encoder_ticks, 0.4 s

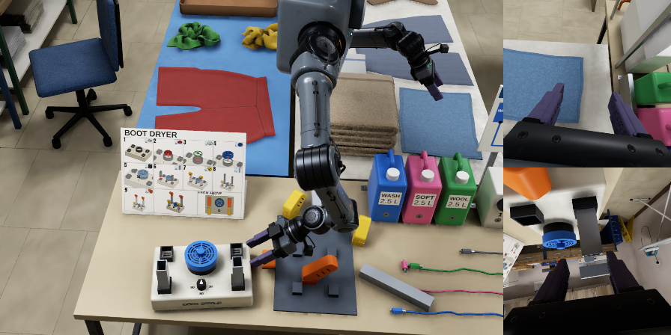R joints 61 74 -133 107 -83 -18 -73, -26 -547 1046, -75 -38 -54, 46 -89 -1, 59. L joints -21 20 1 139 -37 -77 -123, 391 251 1156, 62 5 -79, 8 -100 0, 70. Torso joints 678. Base. Camera 286 -1536 2383, -22 69 -69, 95 31 0
2744,2891,539,3267,1107,1846,1213,59,1806,2278,2058,3634,1627,1174,647,70,678,0,0,2048

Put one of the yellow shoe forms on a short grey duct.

2771,2923,565,3399,1148,1704,1196,70,1806,2278,2057,3634,1627,1173,648,70,678,0,0,2048
